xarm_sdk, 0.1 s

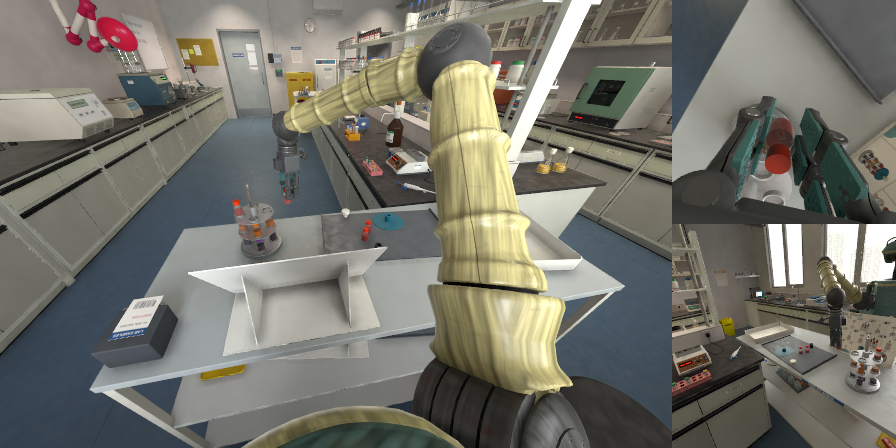R 820 -367 212, 0 7 -100, -100 7 0, 28. Base. Head -37 36. Camera 120 -54 607, 65 -49 -59, -60 -80 0
arm.set_servo_cartesian([819.7, -367.0, 211.8, 180.0, 3.9, -94.1])
arm.set_gripper_position(214)
base.move(0.0, 0.0, 0.0)
head.move(-37.0, 35.9)

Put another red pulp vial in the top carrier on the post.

arm.set_servo_cartesian([826.3, -319.7, 228.5, 180.0, 4.2, -94.2])
arm.set_gripper_position(94)
base.move(0.1, 0.0, 0.0)
